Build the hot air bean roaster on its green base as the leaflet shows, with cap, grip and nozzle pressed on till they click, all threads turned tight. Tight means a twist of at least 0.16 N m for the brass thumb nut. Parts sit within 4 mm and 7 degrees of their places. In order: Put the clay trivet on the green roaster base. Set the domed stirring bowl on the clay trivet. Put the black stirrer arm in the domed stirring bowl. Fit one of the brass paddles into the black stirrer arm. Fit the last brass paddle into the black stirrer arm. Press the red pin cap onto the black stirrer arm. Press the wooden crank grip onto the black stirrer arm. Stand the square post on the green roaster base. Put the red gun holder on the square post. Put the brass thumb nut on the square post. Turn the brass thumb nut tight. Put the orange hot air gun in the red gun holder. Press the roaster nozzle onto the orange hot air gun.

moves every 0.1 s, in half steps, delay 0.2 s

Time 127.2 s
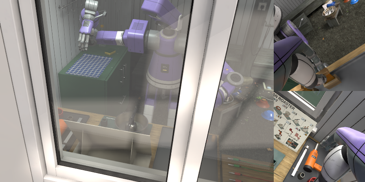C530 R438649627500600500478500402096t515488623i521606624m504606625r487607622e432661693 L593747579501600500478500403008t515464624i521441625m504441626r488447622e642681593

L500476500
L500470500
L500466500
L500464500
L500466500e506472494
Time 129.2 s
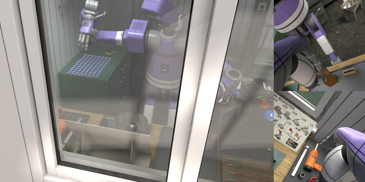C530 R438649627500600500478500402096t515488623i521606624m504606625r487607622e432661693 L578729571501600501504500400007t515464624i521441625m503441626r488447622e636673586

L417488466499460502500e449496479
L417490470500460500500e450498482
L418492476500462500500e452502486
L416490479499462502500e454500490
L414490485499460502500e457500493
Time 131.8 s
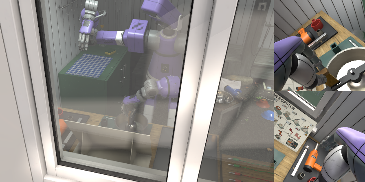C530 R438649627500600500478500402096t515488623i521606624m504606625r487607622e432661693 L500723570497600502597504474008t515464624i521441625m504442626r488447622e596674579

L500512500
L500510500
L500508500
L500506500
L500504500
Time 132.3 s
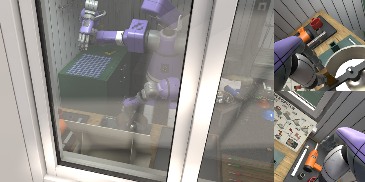C530 R438649627500600500478500402096t515488623i521606624m504606625r487607622e432661693 L501726569496600502597504474008t515464624i521441625m504442626r488447622e596676579

hold
hold
hold
L500504500
L500510500
L500520500
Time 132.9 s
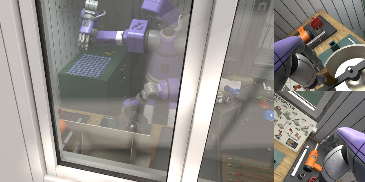C530 R438649628500600500478500402096t515488623i521606624m504606625r487607622e432661693 L501727569496600502597504474008t515464624i521441625m504442626r488447622e596676579

L500528500
L500534500e498512503
L500538500e495512504
L500534500
L500532500
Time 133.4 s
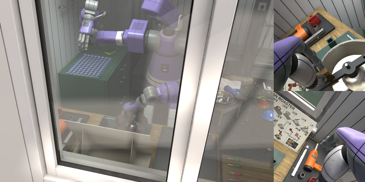C530 R438649627500600500478500402096t515488623i521606624m504606625r487607622e432661693 L501733569497600502597504474008t515464624i521441625m504442626r488447622e595679580

L500526500
L500520500
L500512500
hold
L500502500
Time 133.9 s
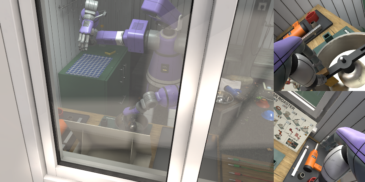C530 R438649627500600500478500402096t515488623i521606624m504606625r487607622e432661693 L501741569497600502597504474008t515464624i521441625m504442626r488447622e594683582

hold
hold
hold
Lt500495499i500504499m500502499
Lt501500500i500501500m500501500
Lt500501500i500499500m500499500r500499500
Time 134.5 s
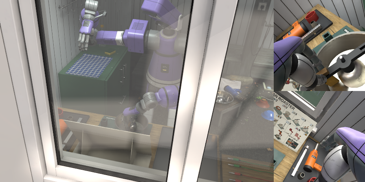C530 R438649628500600500478500402096t515488623i521606624m504606625r487607622e432661693 L501741569496600502597504474008t515464624i521441625m504442626r488447622e594683582

Lt500501500i500498500m500498500r500498500
Lt500502500i500497500m500497500r500497500
Lt500502500i500497500m500497500r500496500
Lt500508500i500492500m500492500r500491499
Lt500508500r500487500
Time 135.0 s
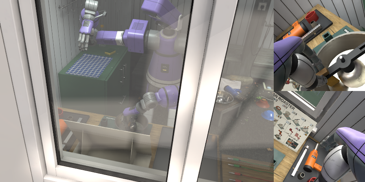C530 R438649628500600500478500402096t515488623i521606624m504606625r487607622e432661693 L501741569496600502597504474013t515467625i521439626m504439626r488444622e594683582

Lr500490500
Lr500494500
hold
hold
hold
hold
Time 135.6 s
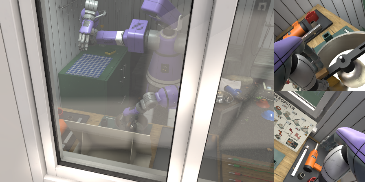C530 R438649628500600500478500402096t515488623i521606624m504606625r487607622e432661693 L501741569496600502597504474029t515475625i521431626m504432626r488431621e594683582

L500496500
L500490500
L500478500
L500464500
L500458500
L500464500
L500476500
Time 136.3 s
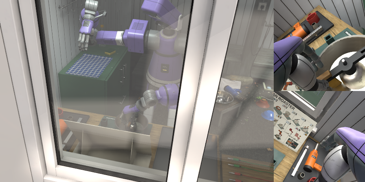C530 R438649628500600500478500402096t515488623i521606624m504606625r487607622e432661693 L500736569496600502597504474029t515475625i521431626m504432626r488431621e595681581

hold
hold
hold
L509500501500504500500
L521498504500512500500
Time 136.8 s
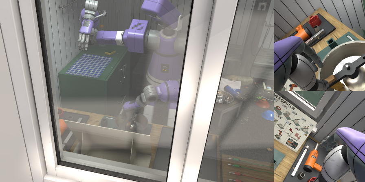C530 R438649628500600500478500402096t515488623i521606624m504606625r487607622e432661693 L501731570497600502597504474029t515475625i521431626m504432626r488431621e595678580

L539498506500522500500
L554500509498532499500e533496497
L563502512498536499500
L566502512500538500500
L568502513500540500500
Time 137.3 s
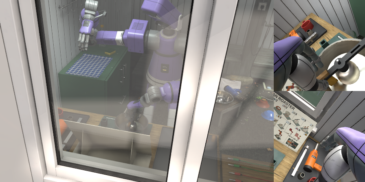C530 R438649627500600500478500402096t515488623i521606624m504606625r487607622e432661693 L510731571497600501590503457029t515475625i521431626m504432626r488431621e602678580

L566504512501540498500
L566504512499540497500
L566506512499538497500
L566506512498538499500e529494502
L566506512500540500500e528492501
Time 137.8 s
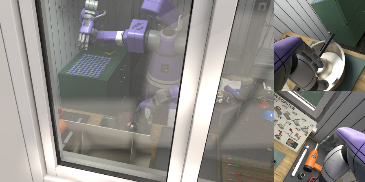C530 R438649627500600500478500402096t515488623i521606624m504606625r487607622e432661693 L526731574498600502571503430029t515475625i521431626m504432626r488431621e610679580

L567506510501540498500
L569508511499540497500
L566508512498538499500
L568510513499538497500
L566510512499538497500
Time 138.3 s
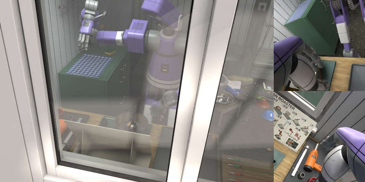C530 R438649627500600500478500402096t515488623i521606624m504606625r487607622e432661693 L546733578498600501538502408029t515475625i521431626m504432626r488431621e620678582

L566510512499540497500
L566510512500540500500e527490506
L565512513500540500500
L562512511498536499500
L559512512499534497500
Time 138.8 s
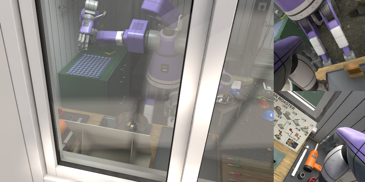C530 R438649628500600500478500402096t515488623i521606624m504606625r487607622e432661693 L562736580499600501507501400029t515475625i521431626m504432626r488431621e626677583

L542510508499526497500
L526508505501516498500
L513504501500508500500
hold
hold
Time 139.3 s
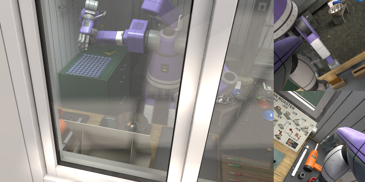C530 R438649628500600500478500402096t515488623i521606624m504606625r487607622e432661693 L575739583500600500480500402029t515475625i521431626m504432626r488431621e632676585

L500500500
hold
L500506500
L500514500
L501522503501502498500
L501528503
L500530500
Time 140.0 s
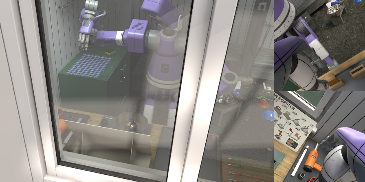C530 R438649628500600500478500402096t515488623i521606624m504606625r487607622e432661693 L576741583500600500479500402029t515475625i521431626m504432626r488431621e632678586

L501526498
L500518500
L500510500
L500506500
L500502500
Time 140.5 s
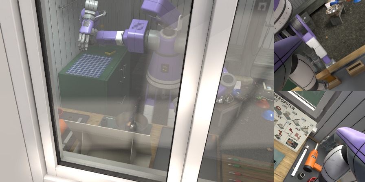C530 R438649627500600500478500402096t515488623i521606624m504606625r487607622e432661693 L576747583500600501478501402029t515475625i521431626m504432626r488431621e630680586

hold
Lt500495500i500503500m500504500r500502500
Lt500493500i500506500m500506500r500504500
Lt500493500m500506500r500504500
Lt500494500i500506500m500506500r500504500
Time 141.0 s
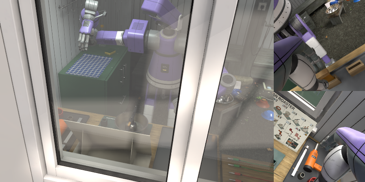C530 R438649628500600500478500402096t515488623i521606624m504606625r487607622e432661693 L576747583500600500478501402022t515471625i521434626m504435626r488433621e630680586

Lt500495500i500506500m500506500r500504500
Lt500495500i500506500m500506500r500504500
Lt500494499i500506499m500507499r500504500
Lt500497499i500502499m500502499r500506500
Lt501492497i500503498m500502498r500509500
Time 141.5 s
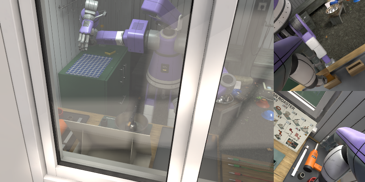C530 R438649628500600500478500402096t515488623i521606624m504606625r487607622e432661693 L576747583500600500478501402009t515466625i521442626m504442626r488439621e630680586

Lt501487496i500505498m500503498
Lt501486495i500507498
L500496500m500505498
L500492500t501488496
L500484500
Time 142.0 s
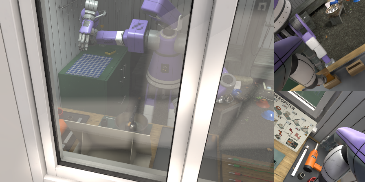C530 R438649628500600500478500402096t515488623i521606624m504606625r487607622e432661693 L576747583500600500478501402007t515464624i521442626m504442626r488448621e630680586

L500476500
L500470500e506480494
L500466500
L500466500
L500464500
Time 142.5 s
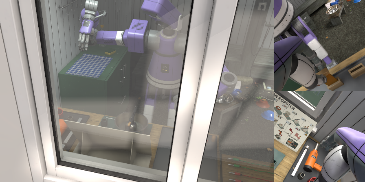C530 R438649628500600500478500402096t515488623i521606624m504606625r487607622e432661693 L576741583500600500478500402007t515464624i521442626m503442626r488448621e632677585

L500468500
L500472500
L500480500
L500486500
L500492500
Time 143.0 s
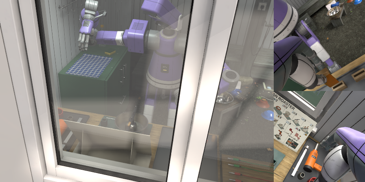C530 R438649628500600500478500402096t515488623i521606624m504606625r487607622e432661693 L576733583500600500478500402007t515464624i521442626m503442626r488448621e633674585

hold
hold
hold
L494494501500494500500
L489486502500488500500
L478476505500482500500
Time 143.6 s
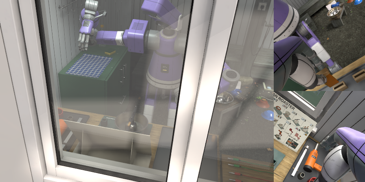C530 R438649627500600500478500402096t515488623i521606624m504606625r487607622e432661693 L576732583500600500479500402007t515464624i521442626m503442626r488448621e633673585

L466468504501474498500
L455466507503466499500
L451470509503464499500
L446474510502464501500e487492491
L443480511502464501500e484492492
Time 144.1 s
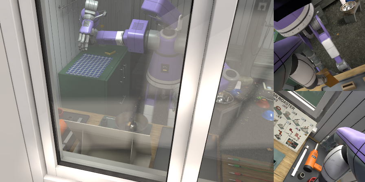C530 R438649627500600500478500402096t515488623i521606624m504606625r487607622e432661693 L567725585501600502502501400007t515464624i521442626m503442626r488448621e631672584

L443484511503464499500
L443488511503464499500
L441492510503464499500
L440492511500464500500
L440494511500464500500
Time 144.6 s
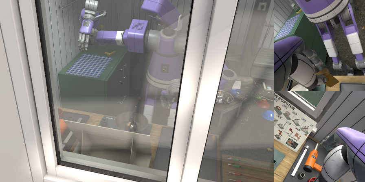C530 R438649627500600500478500402096t515488623i521606624m504606625r487607622e432661693 L552720588501600504535503406007t515464624i521442626m503442626r488448621e625672582

L440496511502464501500
L440498511502464501500e482500495
L440498511502464501500e480498494
L440500511502464501500e478500493
L440502511502462501500
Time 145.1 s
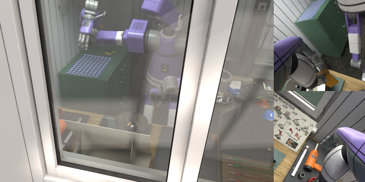C530 R438649628500600500478500402096t515488623i521606624m504606625r487607622e432661693 L536719591501600505563504423007t515464624i521442626m503442626r488448621e620672580

L441502510500464500500
L441502510500464500500t500489496i499508497
L440504511503464499500
L442506512503464499500
L443506511500466500500
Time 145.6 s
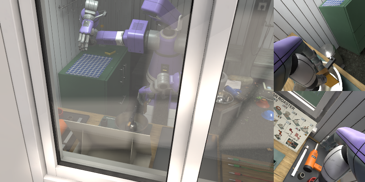C530 R438649628500600500478500402096t515488623i521606624m504606625r487607622e432661693 L520720594499600507586504449007t515464624i521442625m503442626r488448621e612673579

L449506510499468502500
L463504505500476500500e477494499
L478504505500486500500e484494499
L489500502499494502500
L497502501
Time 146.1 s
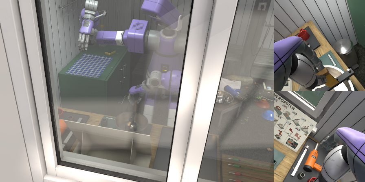C530 R438649628500600500478500402096t515488623i521606624m504606625r487607622e432661693 L507721596498600507596504473007t515465624i521442625m503442626r488448621e604672578

hold
hold
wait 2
L500502500
L500506500500498500500
L500508500
